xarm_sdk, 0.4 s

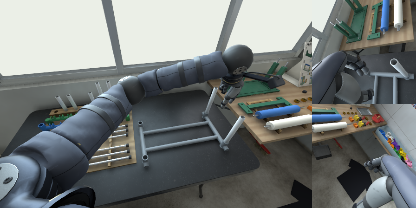R 381 -440 344, 0 0 -100, 88 -48 0, 96, tips 15 -12 123, 21 106 124, 4 106 125, -13 107 122, -28 104 102. L 591 -49 270, -5 4 -100, -94 32 7, 37, tips 15 -21 124, 24 -73 125, 6 -73 125, -10 -40 64, -22 -39 56. Base. Head 26 43. Camera 125 36 618, 66 32 -68, 43 -90 0
right.set_servo_cartesian([380.8, -439.7, 343.6, -179.8, -0.1, 61.2])
right.set_gripper_position(850)
right.move_thumb(14.9, -12.0, 123.1)
right.move_index(21.1, 105.6, 124.2)
right.move_middle(3.9, 106.3, 125.3)
right.move_ring(-12.5, 106.7, 121.6)
right.move_little(-28.2, 104.3, 102.2)
left.set_servo_cartesian([590.8, -49.4, 269.8, 176.3, 1.3, -109.0])
left.set_gripper_position(331)
left.move_thumb(14.7, -20.7, 124.4)
left.move_index(24.1, -73.3, 125.1)
left.move_middle(6.5, -72.8, 125.5)
left.move_ring(-9.7, -40.1, 63.9)
left.move_little(-21.6, -38.8, 56.3)
base.move(0.0, 0.0, 0.0)
head.move(25.7, 43.0)

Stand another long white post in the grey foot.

right.set_servo_cartesian([380.8, -439.8, 343.3, -179.8, 0.0, 61.2])
left.set_servo_cartesian([605.6, 63.3, 284.2, 176.4, 1.2, -104.8])
left.set_gripper_position(329)
left.move_thumb(14.8, -20.6, 124.4)
left.move_index(24.0, -73.4, 125.1)
left.move_middle(6.6, -73.1, 125.5)
left.move_ring(-9.8, -40.3, 64.8)
left.move_little(-21.2, -38.8, 59.2)
